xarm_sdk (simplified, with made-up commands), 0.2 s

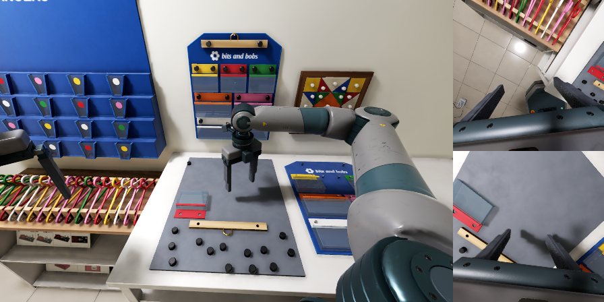R 509 -383 876, 0 -1 -100, -11 -99 1, 91. L 608 156 1018, 0 0 -100, 0 -100 0, 128. Base. Head -35 33. Camera 128 -53 1345, 69 -48 -55, -57 -82 0
right.set_servo_cartesian([509.2, -383.3, 876.2, 179.6, 0.2, -6.1])
right.set_gripper_position(606)
left.set_servo_cartesian([608.0, 155.6, 1018.3, -179.9, 0.1, 0.1])
left.set_gripper_position(850)
base.move(0.0, 0.0, 0.0)
head.move(-35.0, 32.9)

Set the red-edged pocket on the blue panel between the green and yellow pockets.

right.set_servo_cartesian([534.0, -327.4, 875.9, 179.6, 0.2, 19.9])
left.set_servo_cartesian([607.8, 155.8, 1018.2, -180.0, 0.1, 0.1])
head.move(-34.9, 33.0)
